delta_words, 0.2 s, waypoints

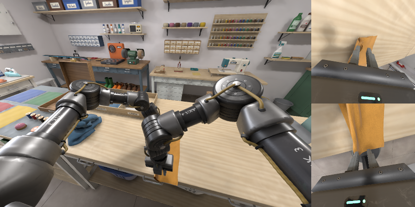R 25 533 215, 10 100 -2, 97 -10 -22, 24. L 67 534 419, 48 87 -11, 85 -50 -20, 20. Base. Camera 1450, 0 57 82, 100 0 0

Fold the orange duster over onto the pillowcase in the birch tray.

R right 15 up 13 away 4 tipnear 1 tipright 1 close 7 L right 10 up 12 away 2 tipaway 0 close 5 B500500500
